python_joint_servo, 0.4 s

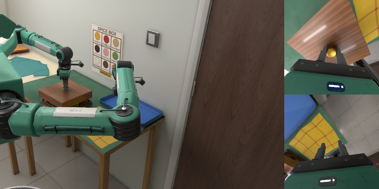R joints 98 44 -88 105 -82 97 -103, 567 -200 177, -1 0 -100, -27 -96 1, 44. L joints 106 57 -105 126 97 -84 38, 460 241 116, -1 0 -100, -49 -87 1, 33. Torso joints 540. Camera -32 -1078 814, 56 69 -46, 80 -59 10
right.servo_j([1.717, 0.764, -1.530, 1.824, -1.433, 1.685, -1.795])
right.gripper.move(0.044)
left.servo_j([1.858, 0.990, -1.826, 2.194, 1.693, -1.468, 0.669])
left.gripper.move(0.033)
torso.move(0.540)

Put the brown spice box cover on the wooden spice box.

left.servo_j([1.830, 0.991, -1.838, 2.196, 1.660, -1.447, 0.673])
left.gripper.move(0.023)
